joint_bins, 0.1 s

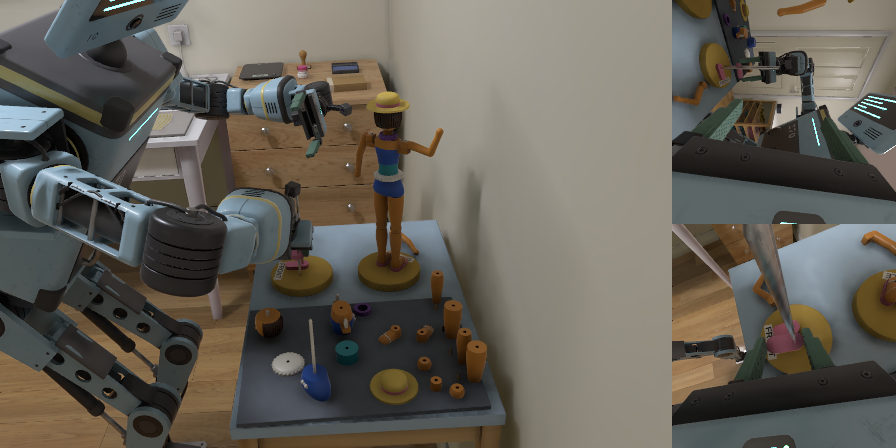R joints 116 36 -110 116 81 -32 -7, 430 -6 85, 4 65 -76, 100 -6 0, 49. L joints 53 61 -21 97 149 -81 -5, 442 271 243, -12 -99 -6, -22 -4 97, 110. Torso joints 350. Base. Camera 595 -1066 741, -6 87 -49, 100 4 -5

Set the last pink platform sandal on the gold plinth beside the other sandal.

126 126 124 124 125 133 128 101 128 128 128 128 128 128 128 255 128 128 128 128
